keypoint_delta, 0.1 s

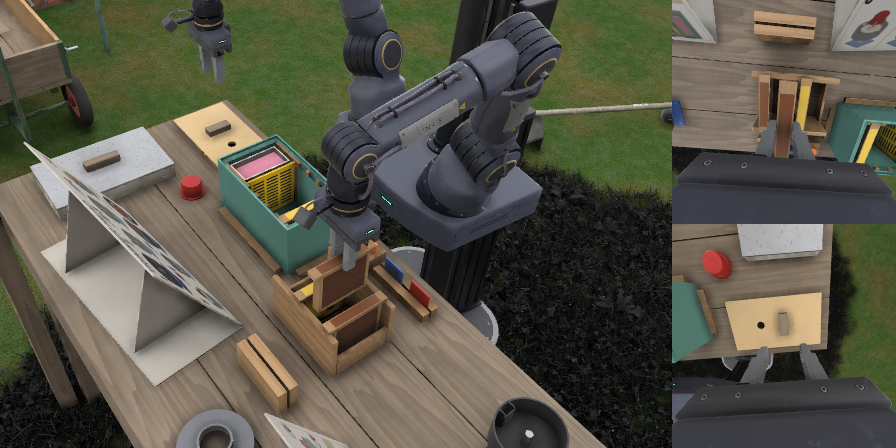R -242 866 1345, 0 100 0, -61 0 79, 45. L 49 835 761, 0 100 0, -61 0 79, 21. Base. Camera 1049, 3 71 71, 100 -4 0

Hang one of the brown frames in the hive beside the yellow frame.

R500500500 L493458519504499496497499506 B500500500
